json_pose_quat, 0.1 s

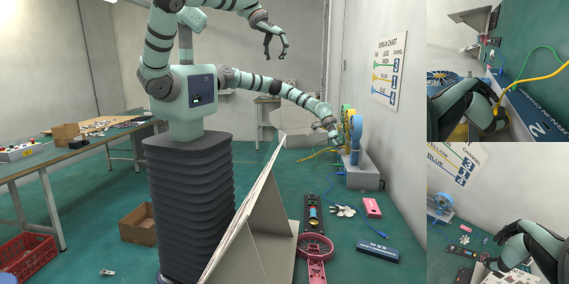R 432 -52 513, -1 -1 -100, 99 -15 0, 35, tips 12 15 104, 18 63 106, 4 63 105. L 594 333 99, 49 12 -86, -23 97 0, 5, tips 15 -27 90, 15 -52 91, 5 -37 58. Base. Camera 761 -918 485, -55 79 -27, 83 55 -7
{"right": {"position": [0.432, -0.052, 0.513], "rotation": [0.000, 0.757, 0.654, -0.004], "gripper": 0.035, "thumb": [0.012, 0.015, 0.104], "index": [0.018, 0.063, 0.106], "middle": [0.004, 0.063, 0.105]}, "left": {"position": [0.594, 0.333, 0.099], "rotation": [0.262, -0.113, 0.958, 0.033], "gripper": 0.005, "thumb": [0.015, -0.027, 0.090], "index": [0.015, -0.052, 0.091], "middle": [0.005, -0.037, 0.058]}, "base": [0.000, 0.000, 0.000]}

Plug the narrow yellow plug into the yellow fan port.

{"right": {"position": [0.431, -0.052, 0.513], "rotation": [0.000, 0.757, 0.654, -0.003], "index": [0.018, 0.062, 0.106]}, "left": {"position": [0.594, 0.334, 0.100], "rotation": [0.261, -0.113, 0.958, 0.033], "gripper": 0.014, "thumb": [0.014, -0.022, 0.091], "index": [0.014, -0.058, 0.092], "middle": [0.005, -0.037, 0.063]}}
